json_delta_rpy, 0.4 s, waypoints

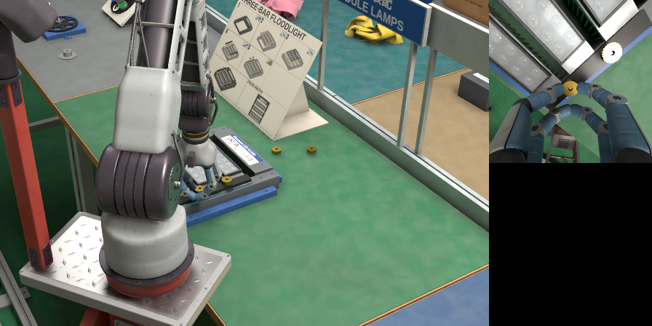R 607 82 75, -1 0 -100, 21 -98 0, 16, tips 18 -16 146, 18 17 146, -18 5 142, -18 -5 142. Base. Camera -666 -590 1128, 76 33 -56, 40 -92 0

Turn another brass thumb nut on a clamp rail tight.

{"arm": {"position": {"x": 0.1, "y": 2.2, "z": 0.0}, "rotation": {"roll": 0.0, "pitch": 0.0, "yaw": -7.0}, "grip": 0.01, "thumb": {"thumb_x": 0.8, "thumb_y": 31.4, "thumb_z": -18.5}, "index": {"index_x": 0.0, "index_y": -43.9, "index_z": -27.9}, "middle": {"middle_x": 0.0, "middle_y": -29.9, "middle_z": -20.1}, "ring": {"ring_x": 0.0, "ring_y": 29.6, "ring_z": -20.8}}}
